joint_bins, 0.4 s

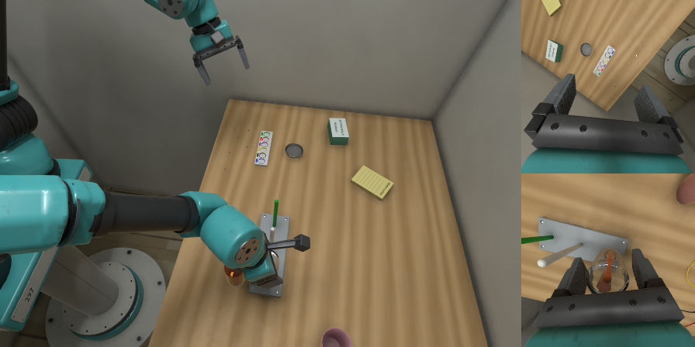R joints -14 46 97 -43 26 -150, 737 -107 116, 34 10 -93, 29 -96 0, 70. L joints -3 16 102 -11 41 110, 614 313 313, 36 -22 -91, -91 -28 -30, 94. Camera 726 -351 780, -2 60 -80, 100 4 1

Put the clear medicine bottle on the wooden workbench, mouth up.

128 128 128 128 128 128 45 128 128 128 128 128 128 255
